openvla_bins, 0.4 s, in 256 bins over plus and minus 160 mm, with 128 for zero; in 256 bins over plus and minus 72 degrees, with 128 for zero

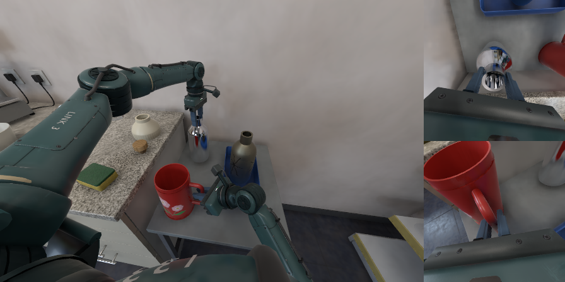R -48 186 503, -70 20 68, 51 -52 68, 13. L -65 -92 642, 0 79 62, -41 56 -72, 45. Base. Head 18 38. Camera 556, 0 -79 -62

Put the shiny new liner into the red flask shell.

128 128 128 128 128 128 1 127 118 119 128 128 128 87 128 128 128 128 128
